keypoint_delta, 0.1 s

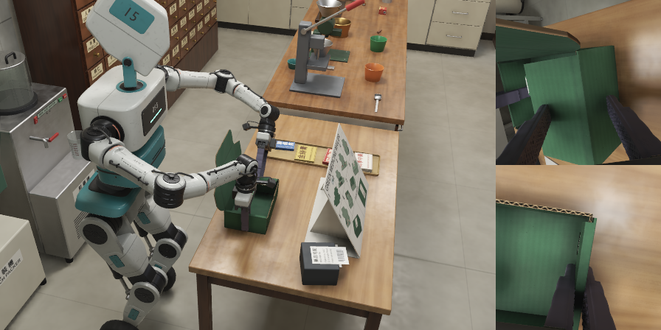R 19 1208 1347, 1 100 0, -23 0 -97, 9. L 64 1156 1558, -16 73 -66, 17 68 71, 74. Base. Camera 2033, 1 58 82, 100 -2 0

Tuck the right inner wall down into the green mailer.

R500508500497500492501500509 L498499489504497518511551543 B500500500
